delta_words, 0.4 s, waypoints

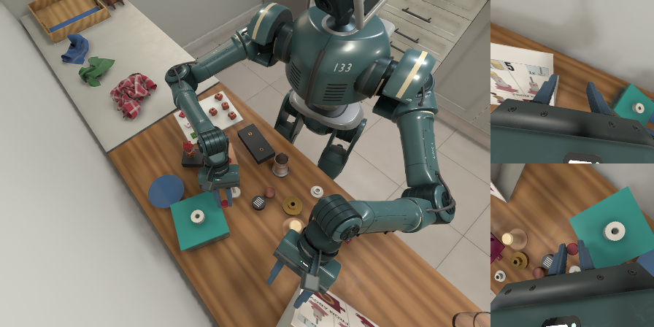R -111 719 262, 5 89 -45, -100 1 -9, 21. L 43 586 22, -39 78 -49, -78 0 63, 57. Base. Camera 866, -6 88 48, 100 7 0

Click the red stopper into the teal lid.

R left 85 down 4 near 22 cw 12 close 20 L right 0 B500500500
